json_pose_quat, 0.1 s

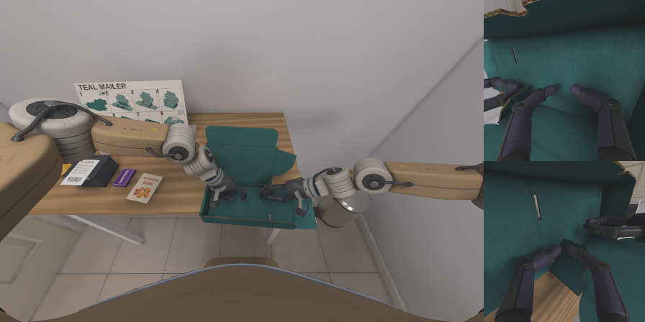R 354 -96 897, 16 72 -68, 15 66 74, 8, tips 0 -13 146, 0 12 146. L 349 18 883, -3 -41 -91, 7 91 -41, 21, tips 0 17 144, 0 -20 147. Base. Head 0 52. Camera 90 -3 1435, 62 0 -79, 0 -100 0
{"right": {"position": [0.354, -0.096, 0.897], "rotation": [0.045, 0.100, 0.910, 0.400], "gripper": 0.008, "thumb": [0.000, -0.013, 0.146], "index": [0.000, 0.012, 0.146]}, "left": {"position": [0.349, 0.018, 0.883], "rotation": [0.007, -0.038, -0.977, 0.210], "gripper": 0.021, "thumb": [0.000, 0.017, 0.144], "index": [0.000, -0.020, 0.147]}, "base": [0.000, 0.000, 0.000], "head": [0.000, 0.902]}

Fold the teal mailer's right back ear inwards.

{"right": {"position": [0.375, -0.070, 0.896], "rotation": [0.064, 0.134, 0.905, 0.398], "gripper": 0.009, "index": [0.000, 0.013, 0.147]}, "left": {"position": [0.349, 0.022, 0.872], "rotation": [0.008, -0.037, -0.977, 0.207], "gripper": 0.049, "thumb": [0.000, 0.046, 0.149]}}
